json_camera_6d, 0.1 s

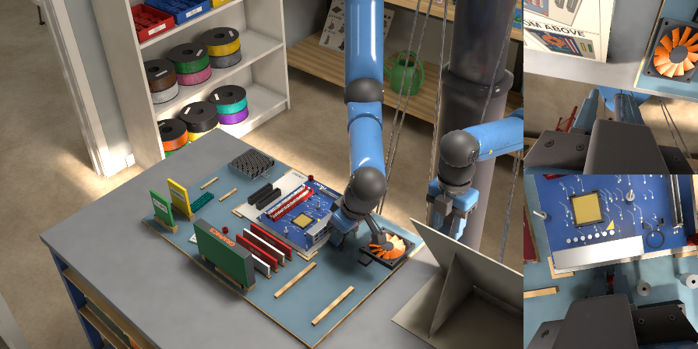R 181 147 1483, -18 57 80, 71 -49 51, 13. L 413 120 1396, 9 77 63, -71 -40 58, 38. Base. Camera 1088, -9 -77 -63
{"right": {"position": [0.181, 0.147, 1.483], "rotation": [-0.681, -0.661, 0.316, 0.710, -0.491, 0.505], "gripper": 0.013}, "left": {"position": [0.413, 0.120, 1.396], "rotation": [-0.701, 0.498, -0.511, -0.708, -0.397, 0.584], "gripper": 0.038}, "base": [0.000, 0.000, 0.000]}

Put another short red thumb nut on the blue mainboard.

{"right": {"position": [0.180, 0.141, 1.478], "rotation": [-0.687, -0.657, 0.311, 0.704, -0.494, 0.510], "gripper": 0.006}, "left": {"position": [0.413, 0.120, 1.396], "rotation": [-0.701, 0.498, -0.511, -0.708, -0.397, 0.584], "gripper": 0.038}, "base": [0.000, 0.000, 0.000]}
